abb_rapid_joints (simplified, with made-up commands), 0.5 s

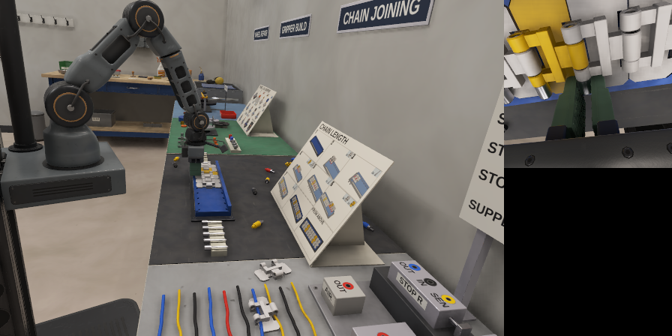R joints -1 35 121 0 24 22, 438 4 41, 1 0 -100, -35 -94 0, 10. Torso joints 581. Base. Camera 7 -1018 456, 52 79 -33, 85 -52 8
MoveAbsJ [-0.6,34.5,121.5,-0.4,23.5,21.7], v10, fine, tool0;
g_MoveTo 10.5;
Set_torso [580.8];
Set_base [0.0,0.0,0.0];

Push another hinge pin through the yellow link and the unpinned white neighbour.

MoveAbsJ [-0.5,34.8,120.9,-0.4,23.8,21.6], v10, fine, tool0;
g_MoveTo 21.6;
Set_base [-0.2,0.0,0.0];
